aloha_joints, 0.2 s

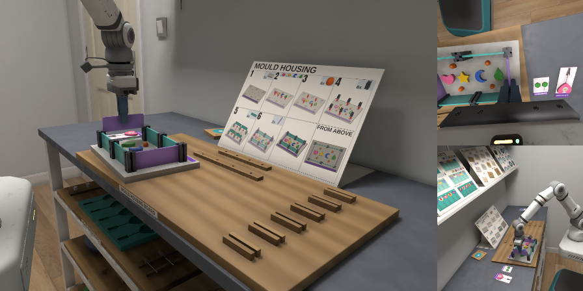R joints -53 31 99 0 50 44, 389 439 108, 0 0 -100, -17 99 0, 3. Torso joints 449. Camera 241 -497 305, 41 86 -29, 90 -43 2
[-0.927, 0.547, 1.724, 0.003, 0.868, 0.760, 0.02, 0.449]

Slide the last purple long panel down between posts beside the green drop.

[-0.927, 0.554, 1.726, 0.003, 0.859, 0.760, 0.00, 0.449]
